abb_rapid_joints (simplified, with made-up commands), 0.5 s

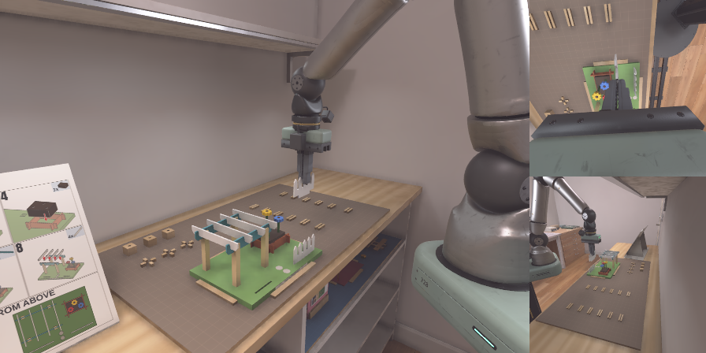R joints 2 12 -48 124 11 49 81, 310 -274 988, 0 0 -100, -67 74 0, 2. Torso joints 502. Base. Camera 521 447 1202, -15 -95 -27, -99 15 0
MoveAbsJ [1.7,11.7,-47.9,123.8,11.5,48.8,81.2], v10, fine, tool0;
g_MoveTo 2.0;
Set_torso [502.3];
Set_base [0.0,0.0,0.0];

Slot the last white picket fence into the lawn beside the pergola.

MoveAbsJ [-13.5,9.7,-42.2,123.1,8.4,50.0,104.1], v300, fine, tool0;
g_MoveTo 0.0;
Set_base [0.1,0.2,0.0];
